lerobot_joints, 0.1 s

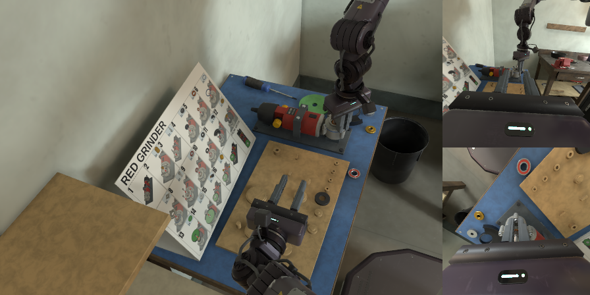R joints 94 38 -129 114 -55 -11 -159, 374 -170 85, 0 0 -100, 64 77 0, 8. L joints 50 69 -95 95 4 64 -131, 411 149 212, 0 -100 0, -100 0 0, 30. Torso joints 849. Base. Camera 268 613 898, 36 -55 -75, -90 -43 -12
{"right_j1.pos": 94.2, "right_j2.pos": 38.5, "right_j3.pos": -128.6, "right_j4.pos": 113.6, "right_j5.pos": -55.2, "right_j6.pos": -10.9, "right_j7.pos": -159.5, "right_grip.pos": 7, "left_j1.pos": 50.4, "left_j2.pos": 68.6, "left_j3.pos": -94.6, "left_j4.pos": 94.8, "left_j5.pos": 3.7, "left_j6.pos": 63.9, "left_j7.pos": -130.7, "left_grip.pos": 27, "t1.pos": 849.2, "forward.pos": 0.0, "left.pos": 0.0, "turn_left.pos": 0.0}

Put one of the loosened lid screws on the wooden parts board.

{"right_j1.pos": 95.1, "right_j2.pos": 37.7, "right_j3.pos": -130.0, "right_j4.pos": 113.6, "right_j5.pos": -54.2, "right_j6.pos": -10.4, "right_j7.pos": -169.4, "right_grip.pos": 5, "left_j1.pos": 50.4, "left_j2.pos": 68.6, "left_j3.pos": -94.6, "left_j4.pos": 94.8, "left_j5.pos": 3.7, "left_j6.pos": 63.9, "left_j7.pos": -130.7, "left_grip.pos": 27, "t1.pos": 849.1, "forward.pos": 0.0, "left.pos": -0.1, "turn_left.pos": 0.0}
